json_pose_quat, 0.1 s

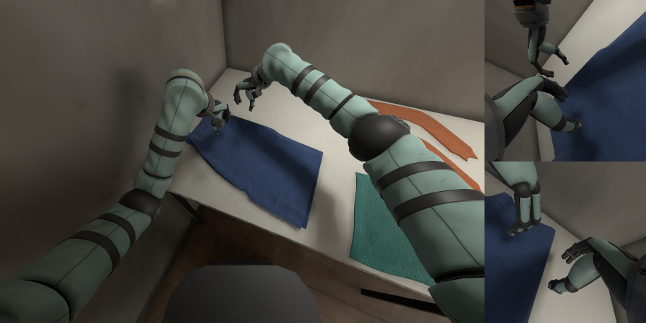R 705 -8 846, 1 1 -100, 67 74 1, 47, tips 13 10 104, 18 69 105, 3 69 105. L 599 67 847, 0 1 -100, -90 43 0, 48, tips 12 -9 104, 18 -69 105, 3 -69 105. Base. Head 0 42. Camera 215 0 1233, 54 0 -84, 0 -100 0
{"right": {"position": [0.705, -0.008, 0.846], "rotation": [0.001, 0.361, 0.932, 0.005], "gripper": 0.047, "thumb": [0.013, 0.010, 0.104], "index": [0.018, 0.069, 0.105], "middle": [0.003, 0.069, 0.105]}, "left": {"position": [0.599, 0.067, 0.847], "rotation": [0.003, -0.536, 0.844, 0.001], "gripper": 0.048, "thumb": [0.012, -0.009, 0.104], "index": [0.018, -0.069, 0.105], "middle": [0.003, -0.069, 0.105]}, "base": [0.000, 0.000, 0.000], "head": [-0.001, 0.732]}

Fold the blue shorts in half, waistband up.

{"right": {"position": [0.705, -0.009, 0.846], "thumb": [0.013, 0.009, 0.105], "index": [0.018, 0.070, 0.105]}, "left": {"gripper": 0.047, "thumb": [0.012, -0.010, 0.104], "middle": [0.003, -0.070, 0.105]}, "base": [0.016, 0.002, 0.092]}
